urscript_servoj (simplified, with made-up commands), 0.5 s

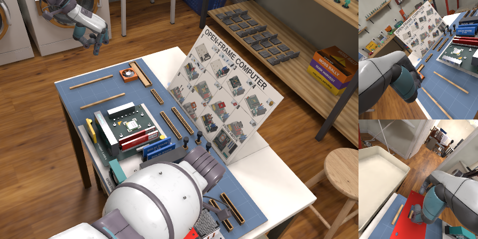R joints 119 54 -116 84 -72 104 18, 634 -461 103, -1 0 -100, -99 -15 1, 23, tips 24 27 134, 26 87 136, 9 56 80. L joints 140 61 -131 120 61 -41 53, 679 249 183, 0 0 -100, -95 33 0, 0, tips 30 -54 100, 26 -60 154, 8 -54 93. Torso joints 469. Camera 501 -738 926, 33 58 -75, 91 -41 8
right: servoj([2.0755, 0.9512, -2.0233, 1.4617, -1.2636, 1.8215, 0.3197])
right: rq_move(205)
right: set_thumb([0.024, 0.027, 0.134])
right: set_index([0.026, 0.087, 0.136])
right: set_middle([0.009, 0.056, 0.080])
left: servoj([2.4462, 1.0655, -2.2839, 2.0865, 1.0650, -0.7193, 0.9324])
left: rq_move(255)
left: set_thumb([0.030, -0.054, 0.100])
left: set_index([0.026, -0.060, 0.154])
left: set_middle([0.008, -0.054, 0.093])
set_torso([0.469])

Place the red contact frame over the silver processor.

right: servoj([2.1208, 0.8296, -2.0328, 1.6097, -1.4561, 1.8630, 0.0526])
right: rq_move(237)
right: set_thumb([0.025, 0.036, 0.132])
right: set_index([0.027, 0.078, 0.133])
right: set_middle([0.008, 0.056, 0.080])
left: servoj([2.4476, 1.0664, -2.2834, 2.0894, 1.0623, -0.7219, 0.9346])
left: set_thumb([0.030, -0.054, 0.101])
left: set_index([0.026, -0.059, 0.154])
left: set_middle([0.008, -0.054, 0.094])
